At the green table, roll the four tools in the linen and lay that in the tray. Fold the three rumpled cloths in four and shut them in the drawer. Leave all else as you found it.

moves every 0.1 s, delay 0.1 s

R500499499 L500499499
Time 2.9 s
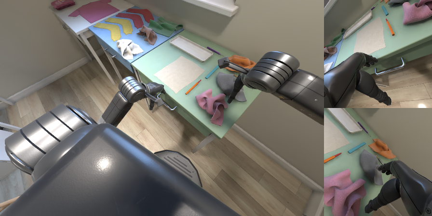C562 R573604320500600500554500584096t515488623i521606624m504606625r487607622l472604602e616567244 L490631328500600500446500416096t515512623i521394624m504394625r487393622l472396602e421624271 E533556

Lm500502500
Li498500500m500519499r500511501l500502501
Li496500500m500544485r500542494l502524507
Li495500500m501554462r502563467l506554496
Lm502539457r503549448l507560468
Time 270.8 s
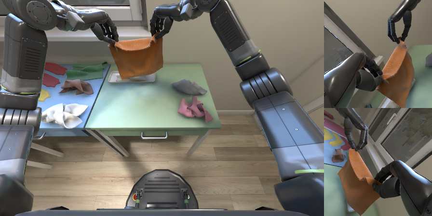C555 R498557377463591521422458546002t519543622i520560626m504560625r487555622l472557610e578563305 L456557366521591536454542422000t514457622i521443625m504443624r487448622l472445609e399577286 E500548

hold
R498500496500501500500 L498500497500501500500
R494502492 L494502495
R490504488500502499500 L489504492499502501500
R487505485499503499500 L486505490499504501500
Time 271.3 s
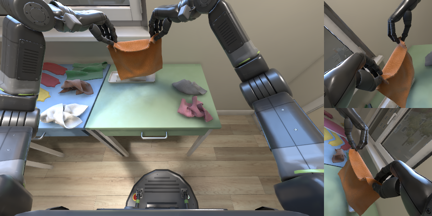C555 R496558375464591522423458548002t519543622i520560626m504560625r487555622l472557610e578564305 L453558364522591535453541422000t514457622i521443625m504443624r487448622l472445609e397578284 E500548

R484506482499504499500 L483506489499504501500
R483507481499504499500 L482506489499504501500
R483507481500504499500t498511496 L482506489499504501500
R483507482499504499500 L482506489499505501500
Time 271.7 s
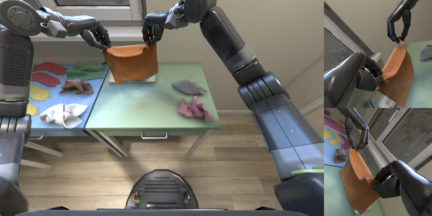C555 R489561368467592523425460552002t519543622i520560626m504560625r487555622l472557610e578567305 L446561360522592533448540425000t514457622i521443625m504443624r487448622l472445609e392579279 E500548

R483507481499504499500 L483507489498505501500
R482507481499504498500r500499499l500499500 L482507488498504501500
R482507481499504498500 L482507488499504501500
R482506481499505499500 L482506488499504501500
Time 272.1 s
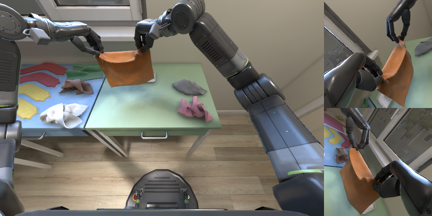C555 R482565361470593523427462557002t519543623i520561626m504560625r487554621l472556610e575568305 L439565356523593530443538427000t514458622i521443625m504443624r487448622l472445609e387580273 E500548

R483506481499505499500 L482507489499505501500
R483507481499504499500 L482507489499505501500
R483507481499504499500 L482507489499504501500
R484507481499504499500m500495498 L483507488499504501500
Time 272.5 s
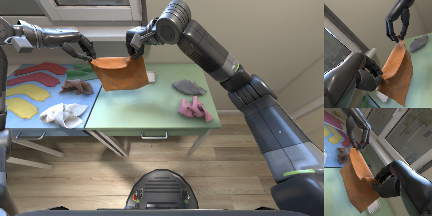C555 R475568354473593524431464563002t519543623i520561626m504560625r487554621l472556610e571569306 L431568351524593527438536431000t514458622i521443625m504443624r487448622l472445609e384581267 E500548

R484509482499503499500 L484509488498504502500
R486512483499503498500 L486512488498503502500
R489516484499502498500 L489516488498502502500
R492519486 L493519488
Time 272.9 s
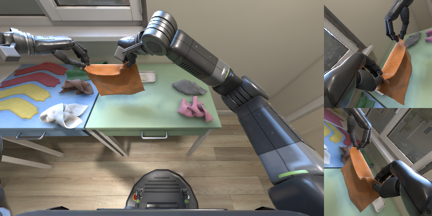C555 R469573347476594523433467566002t519543623i520561626m504560625r487554621l472556610e567571306 L425573347523594524434533433000t514458622i521443625m504443624r487448622l472445609e381582261 E500548

R495521490499500499500e498509498 L495521491499501501500
R496522495498500499500 L496521495499500501500
R498520505 L498520505499500501500
R499517515 L499516514499500501500
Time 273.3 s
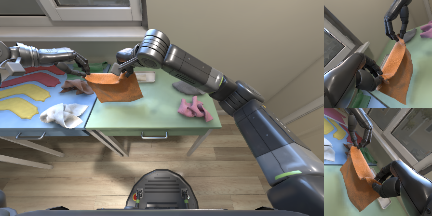C555 R467582346478595522432469567002t519543623i520561626m504560625r487554621l472556610e566575305 L423582346522595522433532432000t514458622i521443625m504443624r487448622l472445609e380585257 E500548

R501514521 L501514521
R501513522 L501512522
R501513520 L502513521
R501513520 L501513520
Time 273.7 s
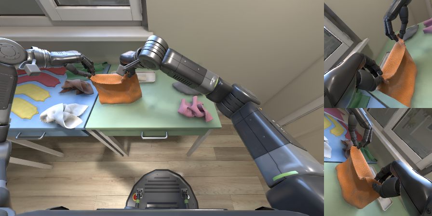C555 R467588354478595521432469567002t519543623i520560626m504560625r487554621l472556610e565577304 L423588354522595521433531432000t514458622i521443625m504443624r487448622l472445609e384587263 E500548

R501514519 L501515519
R501515520 L501515519
R501516519 L501515520
R501515519 L501514520
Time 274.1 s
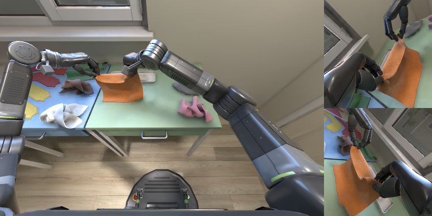C555 R466595363478595521432469567002t519543623i520560626m504560625r487554621l472556610e563579304 L423595363522595521433531432000t514458622i521443625m504444624r487448622l472445609e388589268 E500548

R501515519 L501515519
R501515520 L501515519
R501515520 L501515519
R501514519 L501514519
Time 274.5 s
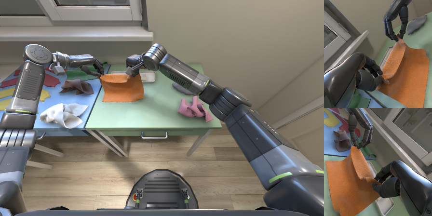C555 R466602371478595521432469567002t519543623i520560626m504560625r487554621l472556610e559580304 L423602371522595521433531432000t514458622i521443625m504444624r487448622l472445609e393590274 E500548

R501513517 L501513517
R501510514 L501510514
R501507510 L501507510
R501505507 L501505507
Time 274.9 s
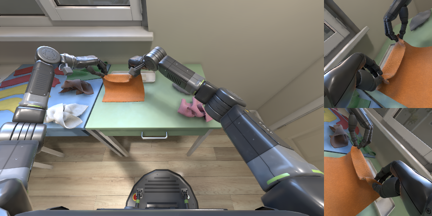C555 R466607377478595521432469567002t519543623i520560626m504560625r487554621l472556610e555580303 L423607377522595521433531432000t514458622i521443625m504443624r487448622l472445609e398589278 E500548

L501502504
hold
hold
hold
hold
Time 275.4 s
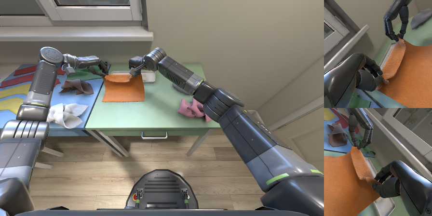C555 R466608378478595522432469567002t519543623i520560626m504560625r487554621l472556610e555580303 L423608378522595522433531432000t514458622i521443625m504444624r487448622l472445609e399589279 E500548

R501501498499501499500 L501501497499500501500
R501503496498501497500e497495502 L501503494498500503500
R501506493497500496500e497493502 L501506492497500504500
R501508492496500495500e497492502 L501507490496500505500
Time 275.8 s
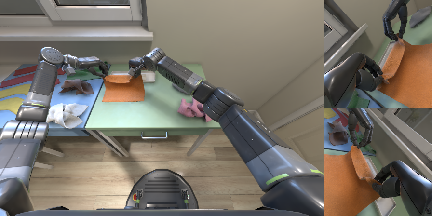C555 R466609377481596519432473568002t519543623i520560626m504560625r487554621l472556610e554579304 L423609377519596519432527432000t514458622i521443625m504444624r487448622l472445609e398589279 E500548

R501509491495500495500e495492502 L501508489495500505500
R500509489494500495500e494492502 L502509488495500505500
R500508489494500494500e493491502 L501508488494500506500
R500508488494500494500e492491502 L501508488494500506500
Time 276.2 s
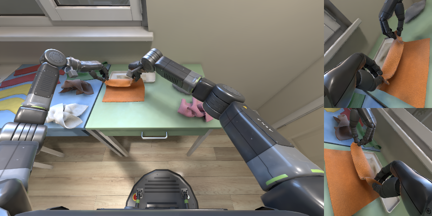C555 R467614373488599512430483570002t519543623i520560626m504560625r487554621l472556610e553576304 L422614372512599512431517430000t514458622i521443625m504444624r487448622l472445609e396590277 E500548

R500507488494500494500e492492502 L502507489494500506500
R500506488494500494500e492491501 L502507488494500506500
R500507488494500494500e491492501 L502506488494500506500
R500506489494500494500i500490497e490491500 L501506488494500506500
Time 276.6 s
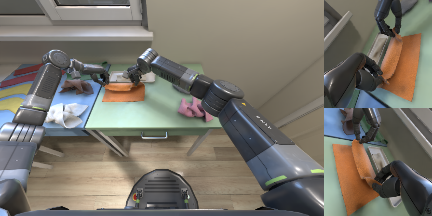C555 R466617368497600504429495571002t519543623i520560626m504560625r487554621l472556610e550572305 L423617367504600504430505429000t514458622i521443625m504444624r487448622l472445609e395589276 E500548

R500507489494500494500e489492500 L502506489494500506500
R500506489494500494500e488492499 L501505489494500507500
R501505489494500494500t498512495e488492499 L502504489494500506500
R501504489494500494500e488492499 L501504489495500506500
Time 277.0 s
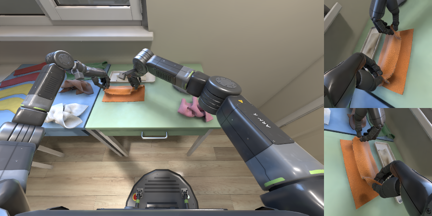C555 R466620364505600495429507570002t519542623i521560626m504559625r487554621l472556610e546569305 L423620363495600495430493429000t514458622i521443625m504444624r487448622l472445609e395589276 E500548

R501504490495500495500e489493499 L502504490495500505500
R500502492496500496500e490494499 L501503492495500505500
R501502493497500497500e491496499 L501501494497500504500
R501502495498500497500 L501502495498500503500
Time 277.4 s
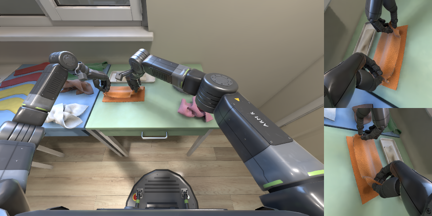C555 R466622361511599489430516570002t519542623i521560626m504559625r487554621l472556610e543566305 L423622360489599489430484430000t514458622i521443625m504444624r487448622l472445609e395588277 E500548

L501500497
R501499498
hold
hold
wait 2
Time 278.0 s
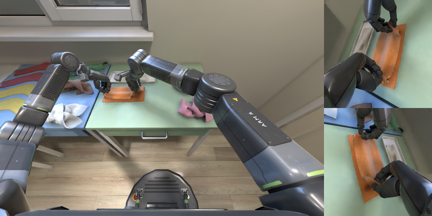C555 R466622360513599488430517570002t519542623i521560626m504559625r487554621l472556610e542566305 L423622359488599488431483430000t514458622i521443625m504444624r487448622l472445609e395588277 E500548

R501500499499500500500 L500500499
R501502499 L500502499
R501505499 L501504499499500500500
R501506500 L501506500
R502507500 L502507500
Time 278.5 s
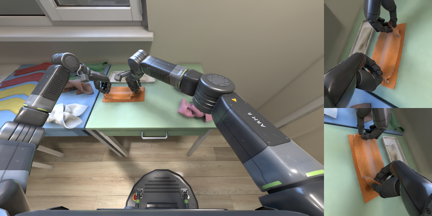C555 R466624361513598487430518569002t519542623i521560626m504559625r487554621l472556610e541567304 L423624359488598487430483430000t514458622i521443625m504444624r487448622l472445609e396589277 E500548

R501507500 L501507500
R501507499 L501506499
R501505499 L501505499
R501504499 L501504500
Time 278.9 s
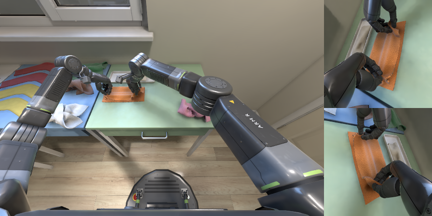C555 R466627361513598487430518569002t519542623i521559626m504559625r487554621l472556610e541569304 L423627360488598487430483430000t514458622i521443625m504444624r487448622l472445609e396590276 E500548

R501502499500500501500 L501503500
R502501498t498508497i500493497m500497499r500501500l500501500 L500501499501500500500t502494498i500506498m500501500r500498500l500498500
R503500497501500502500t497498500i500497499m500499500r500504501l500505500 L500500497502500499500t501503501i500500499m500498501r500494500l500494500
R503500497502500502500t497490501i500503500m500503501r500509500l500506500 L499499496502500498500t501510502i500495500m500494501r500490500l500493500
